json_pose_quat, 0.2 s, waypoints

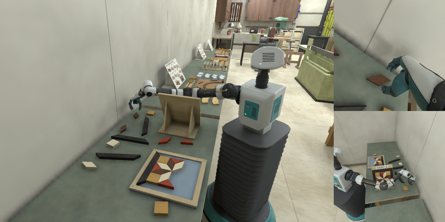R 420 -780 75, 0 0 -100, 54 -84 0, 50, tips 15 14 124, 24 79 126, 6 80 126, -10 40 66, -21 39 59. Base. Camera 1155 481 745, -58 -69 -43, -77 64 1
{"arm": {"position": [0.420, -0.780, 0.075], "rotation": [0.000, 0.959, 0.282, -0.001], "gripper": 0.050, "thumb": [0.015, 0.014, 0.124], "index": [0.024, 0.079, 0.126], "middle": [0.006, 0.080, 0.126], "ring": [-0.010, 0.040, 0.066], "little": [-0.021, 0.039, 0.059]}, "base": [0.000, 0.000, 0.000]}

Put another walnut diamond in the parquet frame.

{"arm": {"position": [0.420, -0.780, 0.053], "middle": [0.006, 0.081, 0.125], "little": [-0.021, 0.040, 0.059]}}
